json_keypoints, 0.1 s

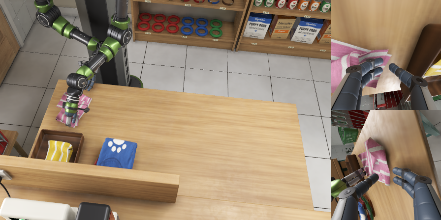R 365 32 40, 69 -20 -69, -67 19 -72, 31, tips 0 -24 146, 12 23 147, -12 23 147. L 584 23 23, 21 -20 -96, 98 8 20, 12, tips 0 15 145, 12 -14 147, -12 -14 146. Base. Camera 1303 588 1356, -55 -6 -83, -17 99 4
{"right": {"points": [282.2, 56.9, 122.9, 382.1, 27.5, 58.1, 348.4, 37.2, 21.6], "thumb": [0.0, -24.5, 145.8], "index": [11.5, 23.3, 146.9], "middle": [-11.5, 23.3, 146.7]}, "left": {"points": [558.0, 46.6, 138.2, 599.2, 24.4, 26.5, 568.0, 21.9, 20.1], "thumb": [0.0, 15.1, 145.4], "index": [11.5, -14.1, 146.8], "middle": [-11.5, -13.6, 146.3]}, "base": [0.0, 0.0, 0.000]}

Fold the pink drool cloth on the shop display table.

{"right": {"points": [275.3, 59.0, 125.1, 375.1, 30.0, 59.7, 340.5, 40.1, 22.8], "thumb": [0.0, -23.9, 145.7], "index": [11.5, 24.0, 146.8], "middle": [-11.5, 24.0, 146.6]}, "left": {"points": [558.1, 46.5, 137.0, 600.4, 24.3, 25.6, 567.1, 21.6, 18.7], "thumb": [0.0, 15.1, 145.2], "index": [11.5, -17.7, 147.6], "middle": [-11.5, -14.0, 146.4]}, "base": [0.0, -0.2, 0.000]}
